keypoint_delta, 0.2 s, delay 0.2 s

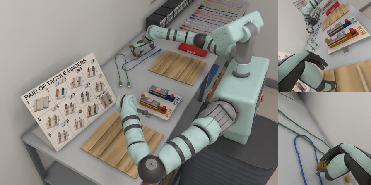R 0 947 1393, -3 100 0, -99 -3 17, 16, tips 13 25 104, 17 54 105, 3 54 105. L -29 897 813, 0 100 0, 1 0 -100, 42, tips 13 -11 105, 18 -66 105, 4 -67 105. Base. Camera 1847, 1 68 74, 100 -1 0

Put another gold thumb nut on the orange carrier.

R507470468487500503516501496t501507498i500493498m500498499 L500500500t500500499i500500500m500500500 B500500500
